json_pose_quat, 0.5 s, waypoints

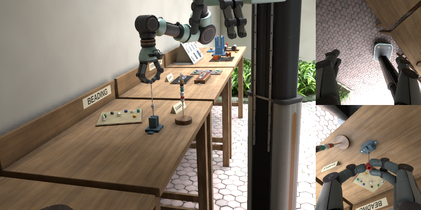R 269 -284 201, 0 0 -100, 97 25 0, 5, tips 0 -13 129, 12 10 130, -12 9 130. L 411 362 448, 0 0 -100, 0 -100 0, 126, tips 0 75 145, 12 -74 147, -12 -74 147. Base. Camera 819 946 501, -41 -87 -28, -90 44 -7
{"right": {"position": [0.269, -0.284, 0.201], "rotation": [0.001, -0.612, -0.791, 0.002], "gripper": 0.005, "thumb": [0.000, -0.013, 0.129], "index": [0.012, 0.010, 0.130], "middle": [-0.012, 0.009, 0.130]}, "left": {"position": [0.411, 0.362, 0.448], "rotation": [0.000, 1.000, 0.000, -0.001], "gripper": 0.126, "thumb": [0.000, 0.075, 0.145], "index": [0.012, -0.074, 0.147], "middle": [-0.012, -0.074, 0.147]}, "base": [0.000, 0.000, 0.000]}

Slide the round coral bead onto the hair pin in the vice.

{"right": {"position": [0.269, -0.284, 0.163], "rotation": [0.004, -0.610, -0.793, -0.001], "gripper": 0.000, "thumb": [0.000, -0.010, 0.127], "index": [0.012, 0.008, 0.129], "middle": [-0.012, 0.007, 0.129]}, "left": {"position": [0.411, 0.361, 0.448]}, "base": [0.000, 0.000, 0.001]}
